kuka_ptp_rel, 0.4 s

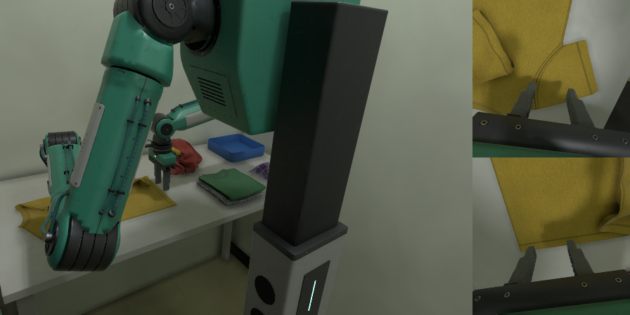R joints 55 10 -98 89 55 -76 -5, 437 54 59, -1 0 -100, 100 0 -1, 48. L joints -12 24 -1 113 23 -98 -81, 379 358 63, 0 0 -100, -100 0 0, 48. Torso joints 819. Base. Camera -491 520 603, 70 -60 -38, -62 -78 9

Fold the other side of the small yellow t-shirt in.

R: PTP_REL {A1 -2.17, A2 0.67, A3 -2.07, A4 4.21, A5 -3.50, A6 -0.37, A7 4.80}
R: GRIP(39.5)
L: PTP_REL {A1 -9.45, A2 0.60, A3 2.12, A4 4.57, A5 -0.09, A6 4.67, A7 0.20}
L: GRIP(39.1)
SET_torso({t1 -0.8})
